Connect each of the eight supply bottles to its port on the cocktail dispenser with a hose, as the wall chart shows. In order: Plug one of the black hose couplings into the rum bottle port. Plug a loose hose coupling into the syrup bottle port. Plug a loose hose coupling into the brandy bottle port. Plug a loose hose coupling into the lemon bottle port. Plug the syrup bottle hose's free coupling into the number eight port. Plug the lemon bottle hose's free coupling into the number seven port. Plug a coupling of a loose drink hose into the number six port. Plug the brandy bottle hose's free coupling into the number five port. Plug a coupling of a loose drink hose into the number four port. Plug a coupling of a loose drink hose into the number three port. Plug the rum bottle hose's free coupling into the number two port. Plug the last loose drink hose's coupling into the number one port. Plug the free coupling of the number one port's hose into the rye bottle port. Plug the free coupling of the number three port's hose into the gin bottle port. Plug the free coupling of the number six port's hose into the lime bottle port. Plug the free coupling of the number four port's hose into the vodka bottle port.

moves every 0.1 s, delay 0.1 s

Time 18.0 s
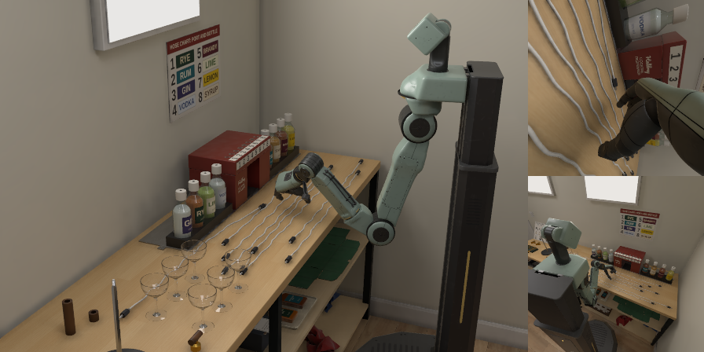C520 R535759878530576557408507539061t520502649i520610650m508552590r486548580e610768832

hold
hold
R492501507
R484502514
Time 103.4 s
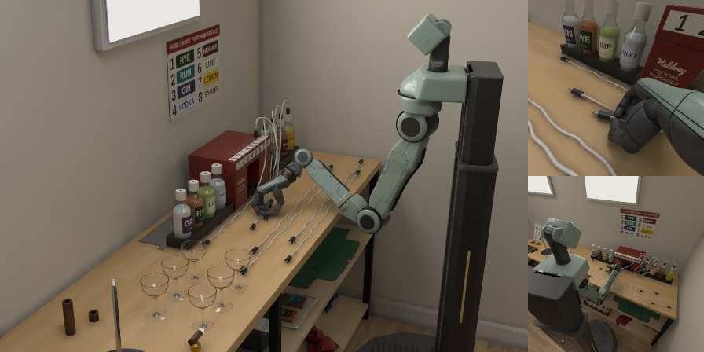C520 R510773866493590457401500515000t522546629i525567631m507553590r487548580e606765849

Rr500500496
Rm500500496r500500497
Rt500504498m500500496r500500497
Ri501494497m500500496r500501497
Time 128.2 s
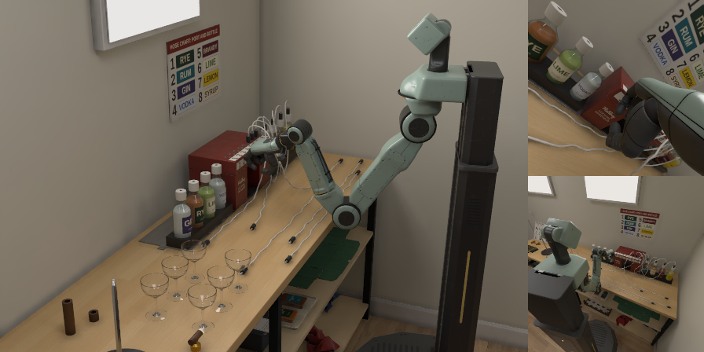C520 R503731870489595530414476544007t522537629i524576631m508552589r487548580e582756837

R497532475482492502500
R496530477482493501500
R495528478482493500500
R495527480482494500500
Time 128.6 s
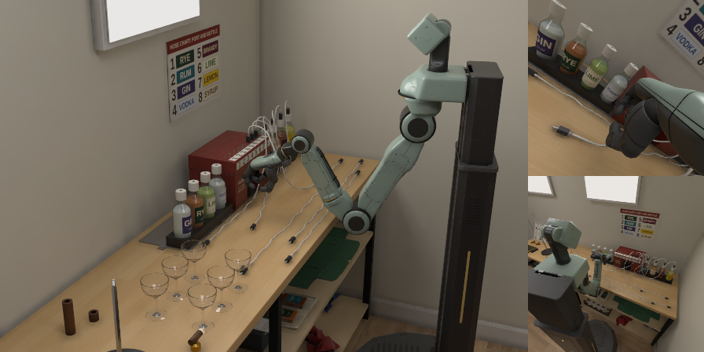C520 R501744857484599503409484539007t522537629i524576631m508552589r487548580e591761838

R496526482482494500500
R497525486482494500500
R498524490482494499500
R498521494484494499500
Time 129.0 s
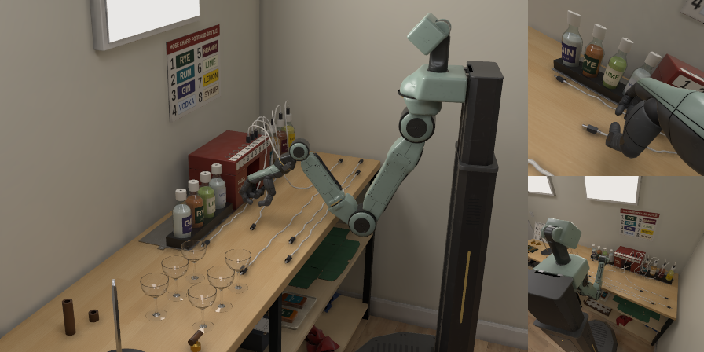C520 R499755848485596476406493533007t522537629i524576631m508552589r487548580e597763840

R498517498487496500500
R500511500492498500500
hold
hold
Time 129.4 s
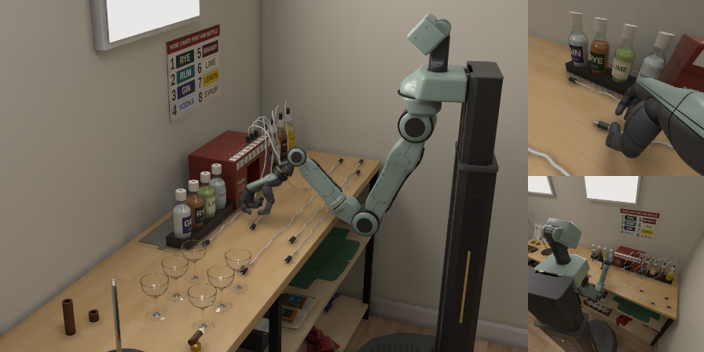C520 R499762845488590458404500527007t522537629i524576631m508552589r487548580e600764842

hold
R499511500
R500521500
R501521499
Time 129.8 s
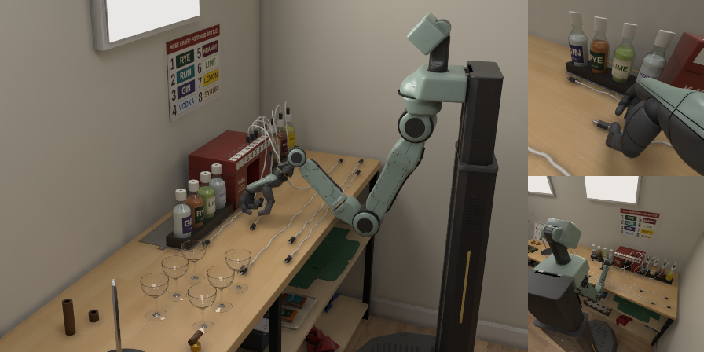C520 R499764845488590458404500527007t522537629i524576631m508552589r487548580e601765842

R501517500
R500514500
R500510500
R500506500500501500500
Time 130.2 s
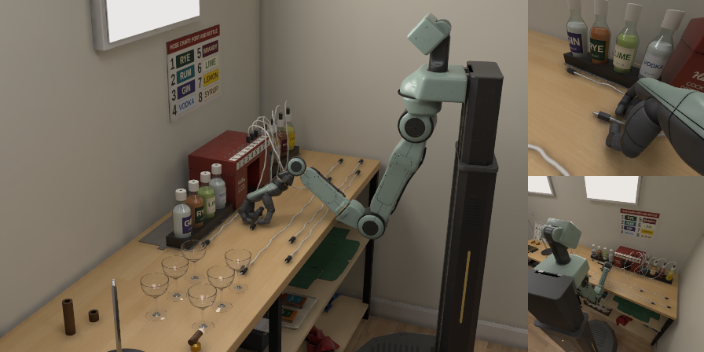C520 R499772845488590458404500527007t522537629i524576631m508552589r487548580e605766840

hold
hold
R500502500i500498500
Rt499503500i500495500
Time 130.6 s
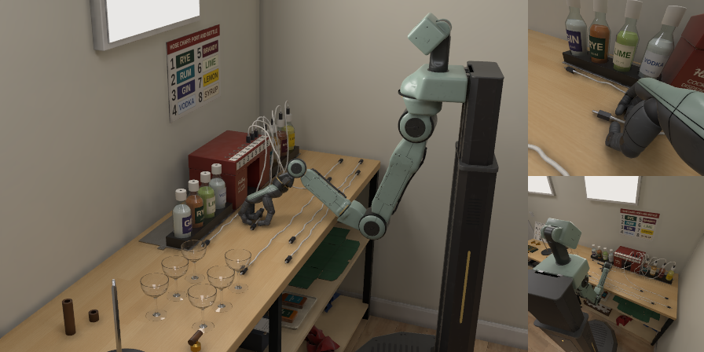C520 R499773845488590458404500528007t523538628i524576631m508552589r487548580e606767840

Ri500495500
Ri500495500
Rt500503501i501495500
Ri501495500
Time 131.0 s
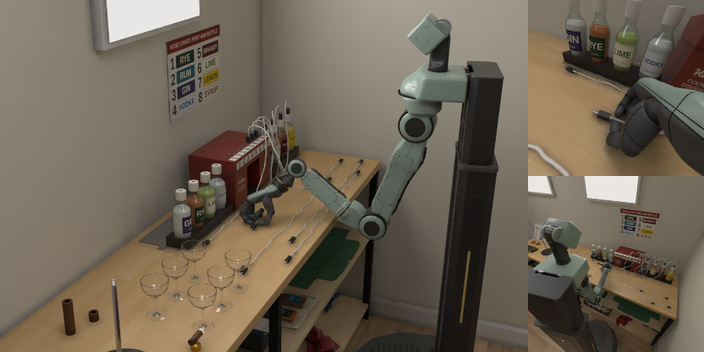C520 R499773845488590458404500528002t523540628i524570631m508552589r487548580e606767840

Rt500503501i501495500
Rt499503500i500495500
Rt499504500i500495499
Rt499504500i500499500
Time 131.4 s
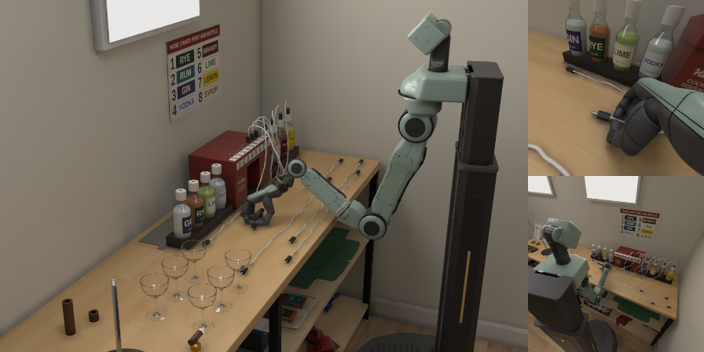C520 R499773845488590458404500528000t523542629i525565631m508552589r487548580e606767840

Rt499501499i500498499
Rt500504498i501495497m500500498r500500498
Rt500506497i502492496m500500496r500500496
Rt500508497i502492496
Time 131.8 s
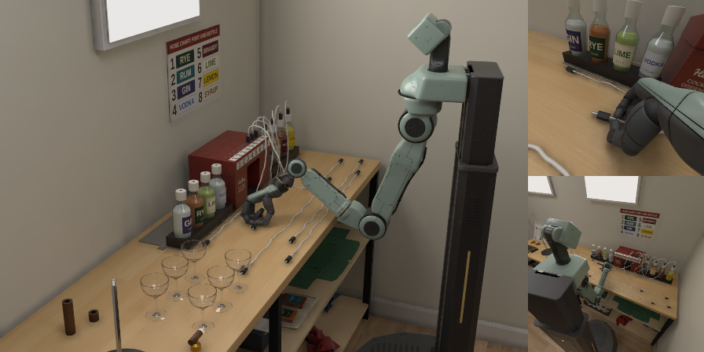C520 R499773845488590458404500528000t523543628i525564631m508552589r487548579e606767840

Rm500500496r500500496
Rm500500496r500500497
Rr500500497
Rm500500496r500501497
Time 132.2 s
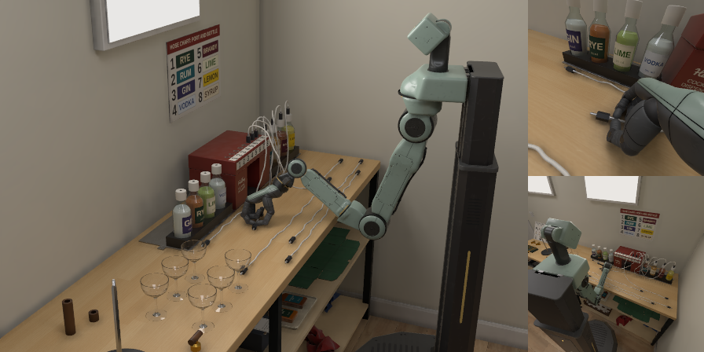C520 R499773845488590458404500528000t524544628i526563631m508552584r487548574e606767840

Rm500500496r500501497
R500500500501500500500r500501497
R499488501506500501500m500500497r500501497
R499474502511500501500t499506497m500501497r500501497
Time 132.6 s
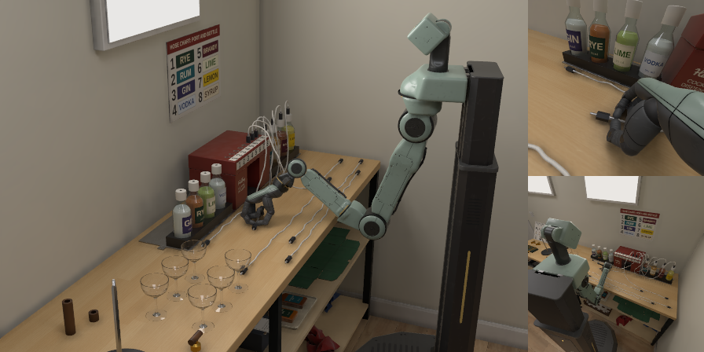C520 R499773845488590458404500528000t524544628i526563631m508552579r487549571e606767840

R499462507515500501500i500494497r500501498
R499458512518499502500i500493496m500502498r500502499
R498458516519499502500t500507497i501492496
R497459519519500501500
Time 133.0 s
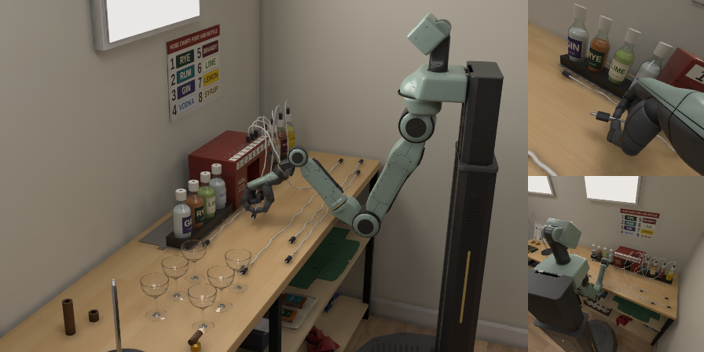C520 R499759849485597478404491527000t523544628i525563631m508554576r486551568e599764840

R497460522519500501500
R498460522519499501500t500508496
R498461523519499500500
R498462525519500500500
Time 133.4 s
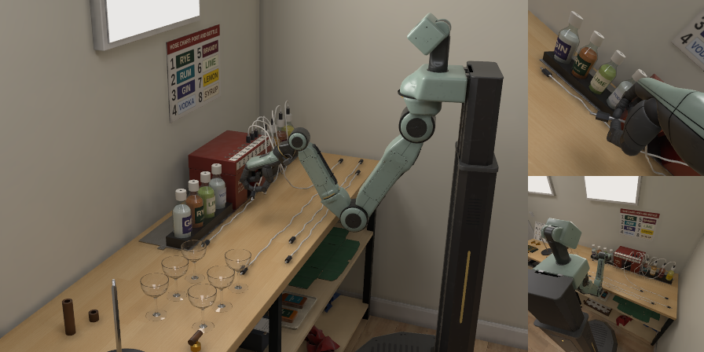C520 R498739861483598510404481522000t523544629i526563631m508554575r486552568e584757842

R499463526519500499500
R500463527519499498500
R501463529518500498500
R501465532518500497500t500507497i500493496
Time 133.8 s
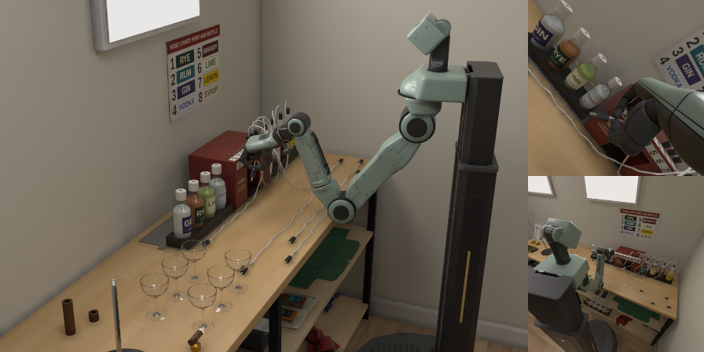C520 R497722874485592537404478515000t523544629i526563631m508554575r486552568e574750844

R501467536519500496500i500492495
R500469539519500495500i501493496
R498472542518500495500
R496476545517501494500t500508496i501492495
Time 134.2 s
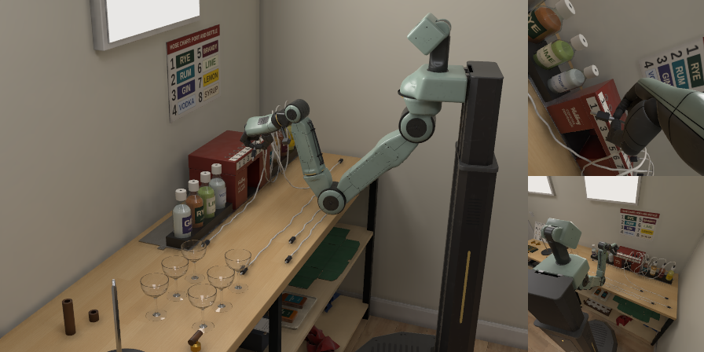C520 R498709889489581558402480510000t523544629i525563631m508554575r486552568e568744848

R493482547518501493500i501492495
R490489547518500493500
R487496544517500493500
R485503539516500493500
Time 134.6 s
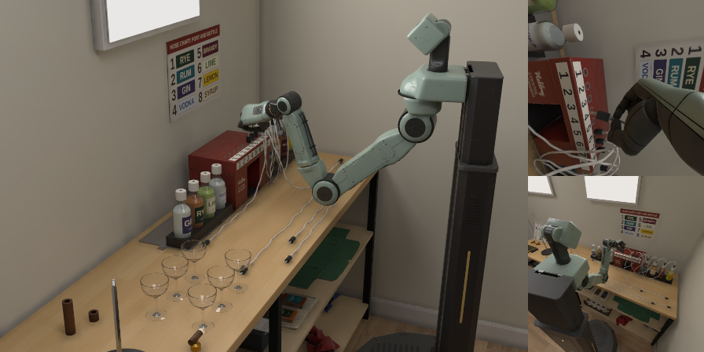C520 R495700910498564577401489506000t523544628i525563631m508554575r486552568e565739854

R484509530515500494500
R486513521514500495500
R489514513511500497500
R491513506509500498500
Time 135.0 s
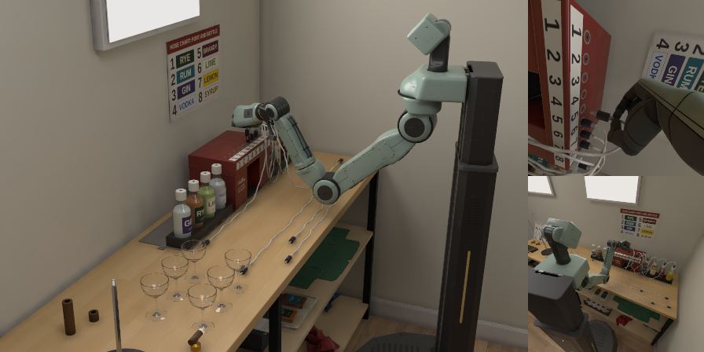C520 R490702925504546589400498506000t523544628i525563631m508554575r486552568e566740856

R495509502
hold
Rt500505498i501494497
Rt500503499i501496498m500499501
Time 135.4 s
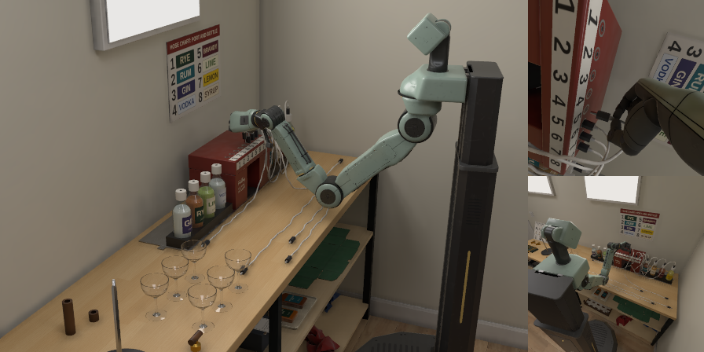C520 R487705927506539592400500506000t523544628i525563631m508554575r486552568e568742854

Rm500499502r500499501
R500501500500500502500
R501502501499500504500m500500502r500499502
R501504502499500505500
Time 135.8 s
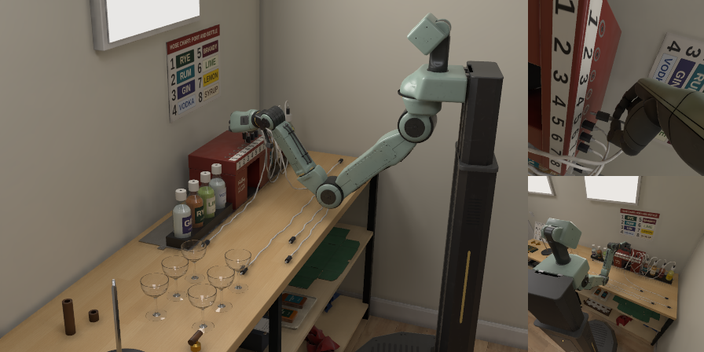C520 R487706927505539592400499506000t523544629i526563632m508553577r487551568e569743854

R501506501499500504500
R501507501
R501505500500500501500
R500505500
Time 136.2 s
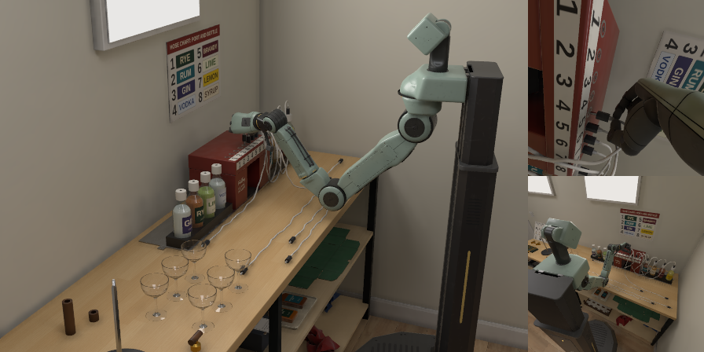C520 R488708927503541591400493506000t523544629i526563632m508554578r487551570e571745854

R500505500
R500504500
Rt500504498i500495497
Rt500505498i500494496r500500499
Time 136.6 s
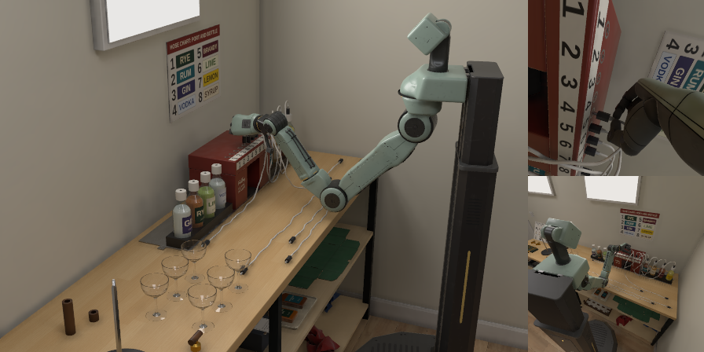C520 R488709927502541591400492506000t523544629i526563632m508554578r487551570e572746854

Rt500506498m500500499
Rt500506497i501493496m500500498r500501498
Rt501507497i502492495
R500505500t501508497
R500509500
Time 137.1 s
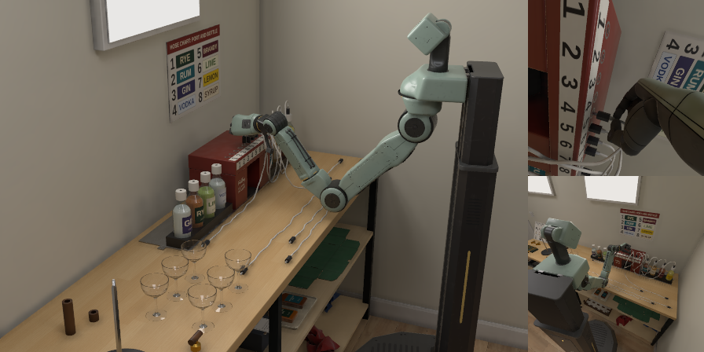C520 R488710927502541591400492506000t523544629i525563632m508554576r486552568e572746854

R500513500
R499515500
R499518501t501507496
R499520501
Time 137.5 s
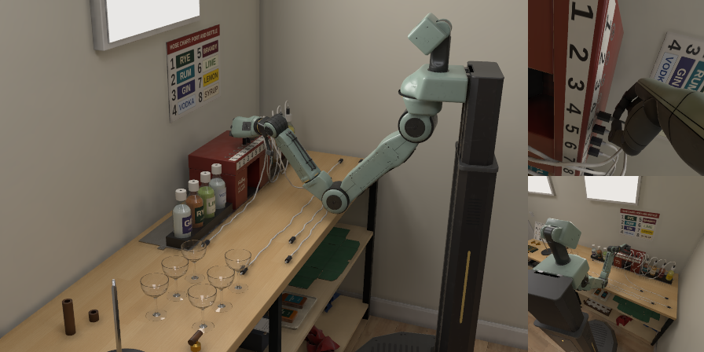C520 R488712927502540592401492506000t520545629i526563631m508554576r486552568e574747853

R499516502
R499516501
hold
R499516501
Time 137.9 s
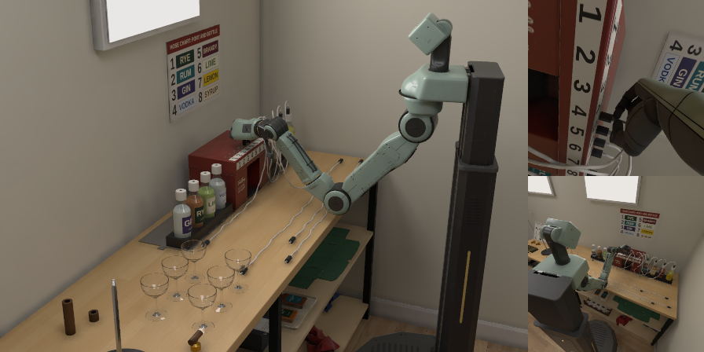C520 R488714927502540592401491506000t519545628i526564631m508554576r486552568e575748853

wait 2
R499510501
R499505501
R499501501
R500498501
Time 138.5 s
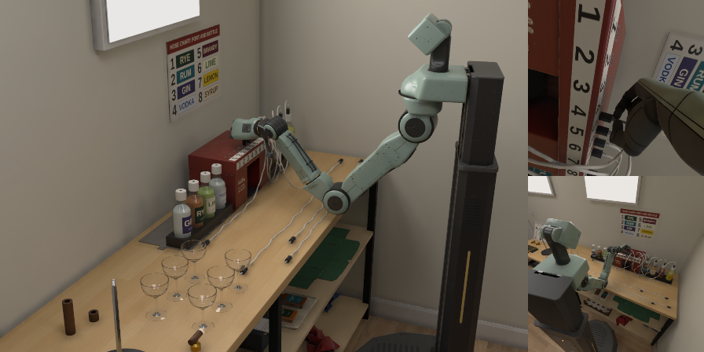C520 R488713927502541591401492506000t519544628i526564631m508554576r486552568e574748853

R500498501t504504498i500496497m500500503r500499502
Rt503498500i499505499m500498508r500499506
Rt503494501i498511500m500500509r500496509
Rt502494501i498512500m500500507r500497508
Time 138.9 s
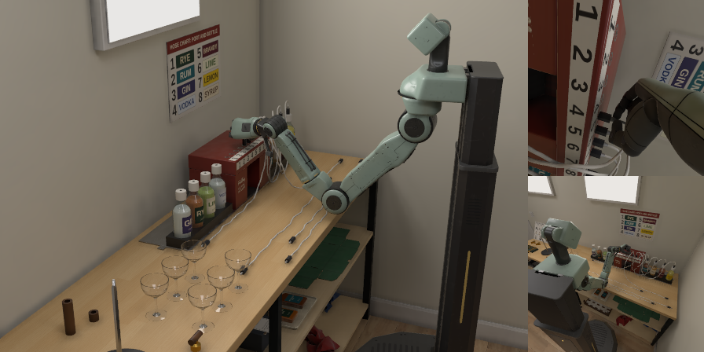C520 R488713927503541591400493506000t520544628i525564630m508553579r487551570e574748853

Rt501495501m500500503r500499506
Rt500498500i499503500m500500503
Rm500500503r500500502
Ri500499500
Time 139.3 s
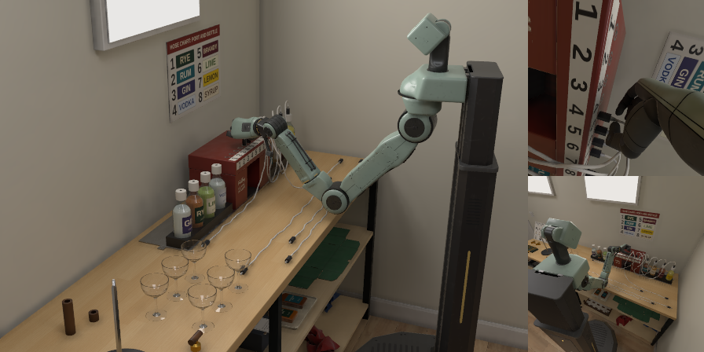C520 R488713927503541591400493506007t523538629i524576630m508552587r487549579e574747853

Rm500500502
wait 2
R500491488498500501500
R500482476495500501500
R500482463490500503500
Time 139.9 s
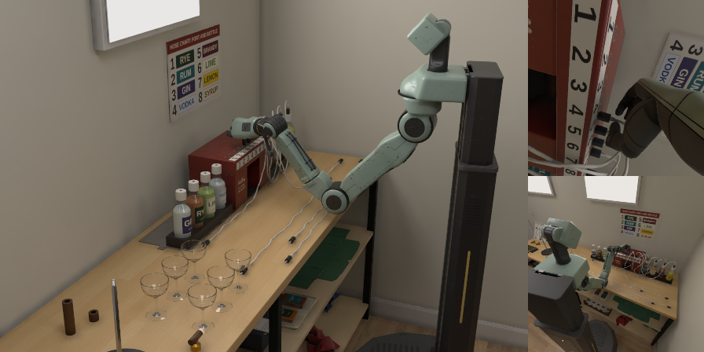C520 R488712926502542591400492506007t522537629i524575630m508552590r487548580e573747853

R500489455485501505500
R500497451484501504500
R501503449485501504500
R501508448486501504500
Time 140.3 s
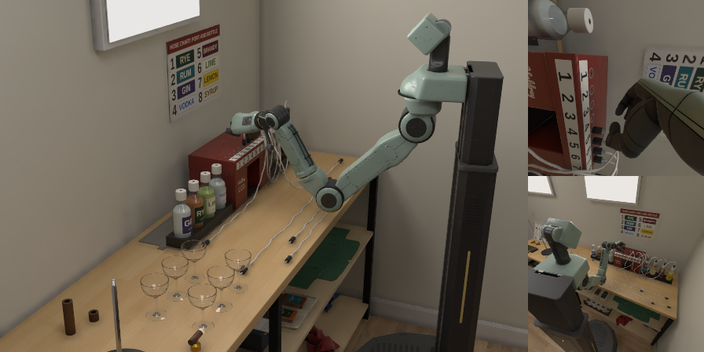C520 R487707907499558582401488508007t522537629i524575630m508552590r487548580e567743847

R500510448487501503500
R500512448487501503500
R500514449487500503500
R501515450487500503500
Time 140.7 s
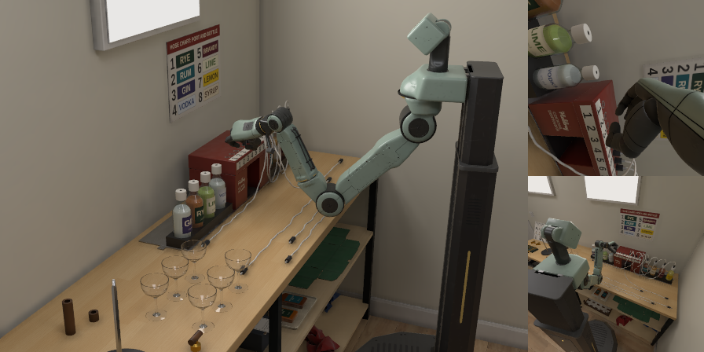C520 R487712883496572569402483512007t522537629i524575630m508552590r487548580e566744838

R501515450487501503500
R501517450487501502500
R501518451487500502500
R501518452487500502500
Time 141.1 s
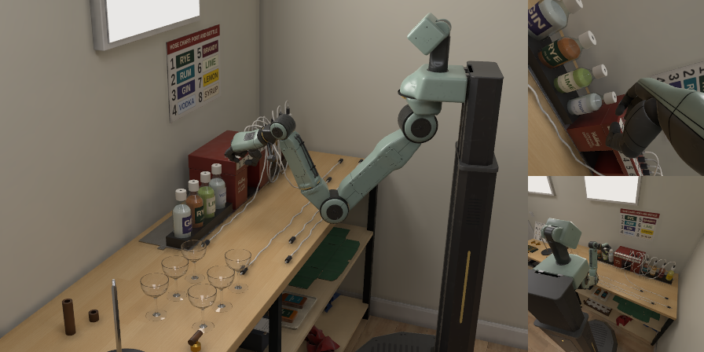C520 R488720858492585552403481516007t522537629i524575630m508552590r487548580e569747827

R501518452486501502500
R501519452486501502500
R502520452486500502500
R502520453486500502500
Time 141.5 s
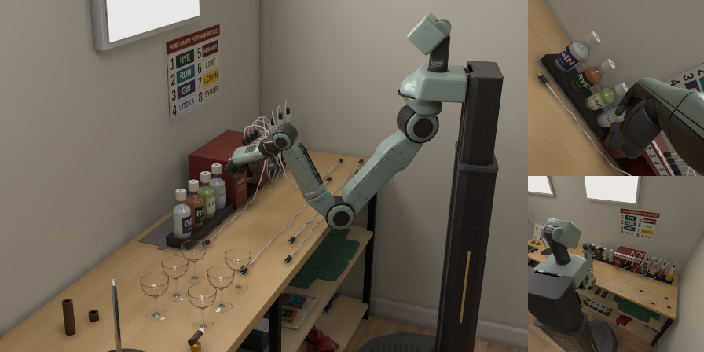C520 R488727839490593537404481521007t522537629i524575630m508552590r487548580e572749821

R503521453487500501500
R503521453487501501500
R503520453486501501500
R504520453486500501500
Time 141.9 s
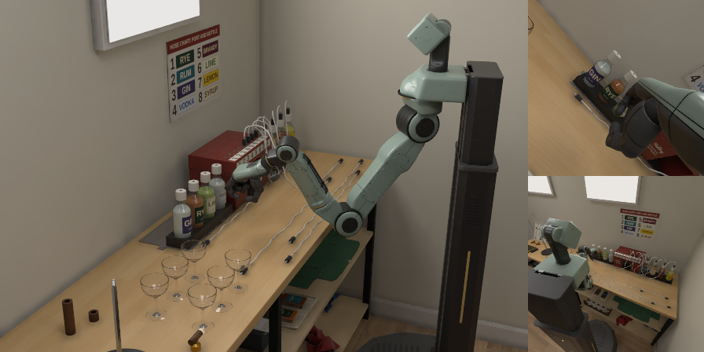C520 R489737817488598518405484525007t522537629i524575630m508552590r487548580e577753816

R505520453486500501500
R505520452486501501500
R504519452486501501500
R505520453486501500500
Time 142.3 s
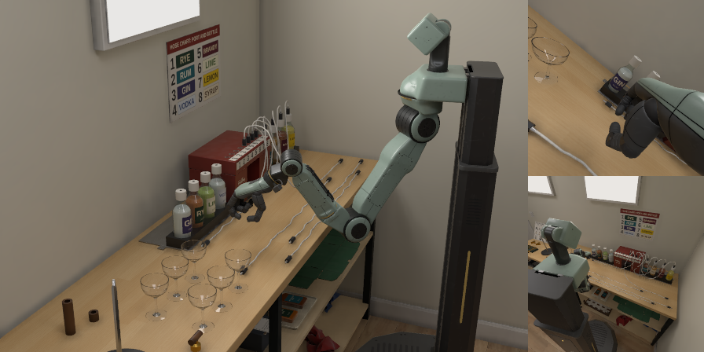C520 R490746795486599498405488529007t522537629i524575630m508552590r487548580e584756811

R505521454485501500500
R505522456484501501500
R505524460483501501500
R504522472484501500500
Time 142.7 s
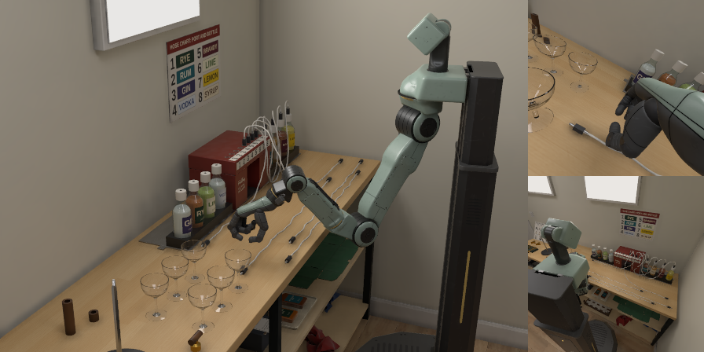C520 R492755773486596476406494533007t522537629i524575630m508552590r487548580e590758808

R502519487487501500500
R501510496492500501500
R500503500
hold
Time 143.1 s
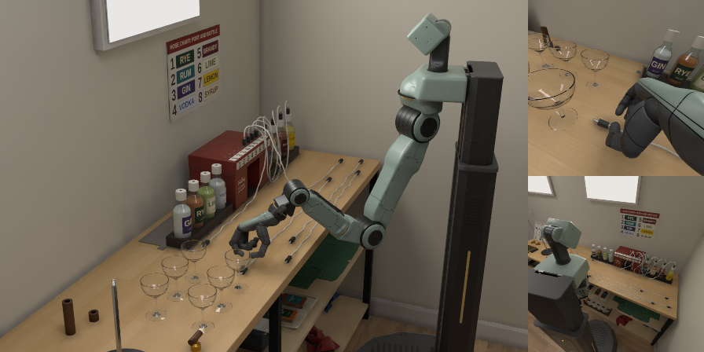C520 R493762764485590459406500535007t522537629i524575630m508552590r487548580e596762811

hold
R499510500500501500500
R499519500
R500520500500501500500
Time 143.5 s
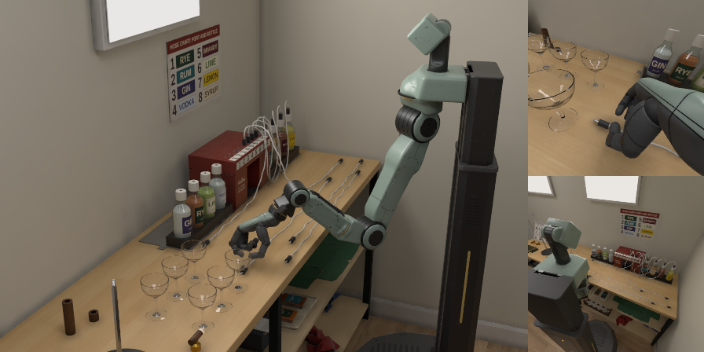C520 R493764764484590459406500535007t522537629i524575630m508552590r487548580e597762811

R500517501500501500500
R500513501500501500500
R500510501
R500505500
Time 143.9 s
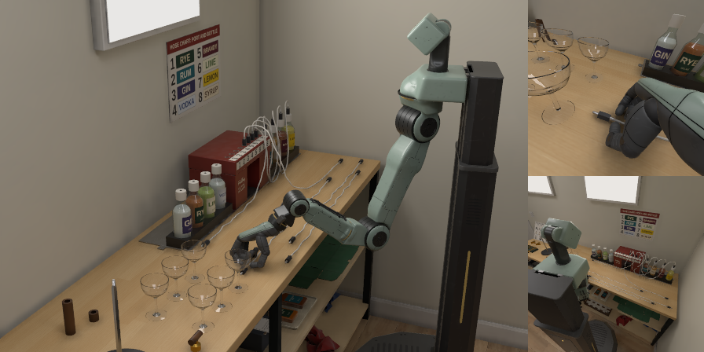C520 R493772764484590459407500536007t522537629i524575630m508552590r487548580e600764813

hold
Ri500498500
Rt500503500i501495500
hold
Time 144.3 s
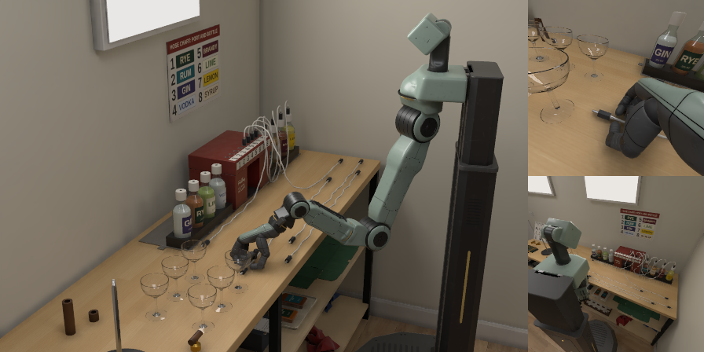C520 R493773764484590459407500537006t523538628i524573631m508552590r487548580e600764813

Ri501495500
R500501500t499503500i500495500
Ri500495500
Rt499503500i500495500
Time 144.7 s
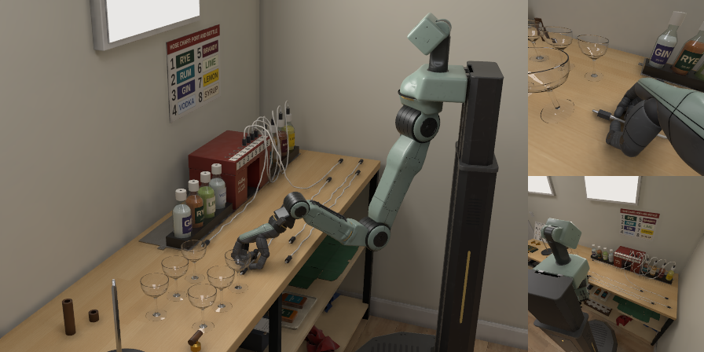C520 R493773764484590459407500537000t523542628i525567631m508552590r487548580e600764813

Rt500503501i501495500
Rt500504501
Ri500499500
Rt500501500i500500499
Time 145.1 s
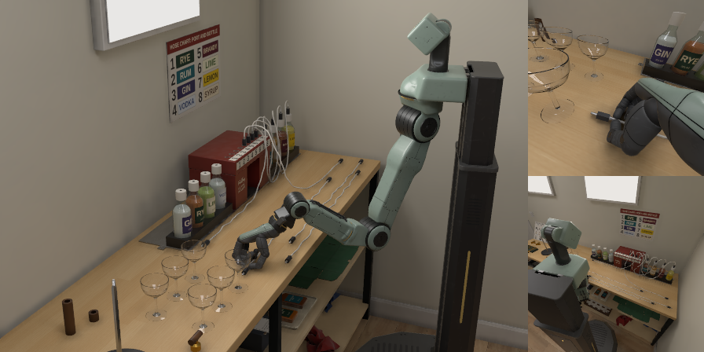C520 R493773764484590459407500537000t523544629i525565632m508553590r487548580e600764813

Rt500502499i501496498m500500499r500500499
Rt500503498i501494497m500500497r500500497
Rm500500496r500500496
Rt500504498m500500496
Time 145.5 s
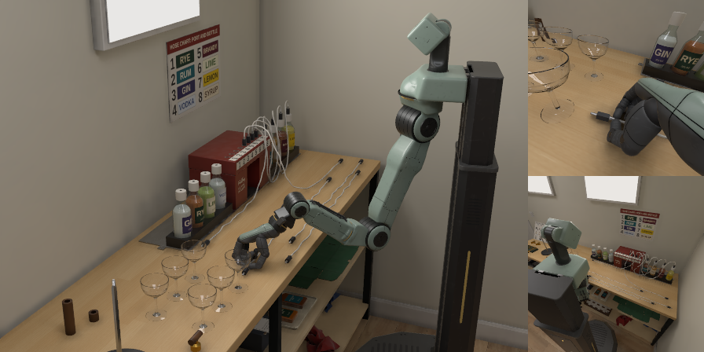C520 R493773764484590459407500537000t523544628i525564631m508553588r487548578e600764813

Rt500505498i501495497m500500496r500500497
Ri501494497m500500496r500500497
R500500501501500500500t500506498m500500496r500500497
R499491503505502499500t500507497i501493496m500500496r500501497
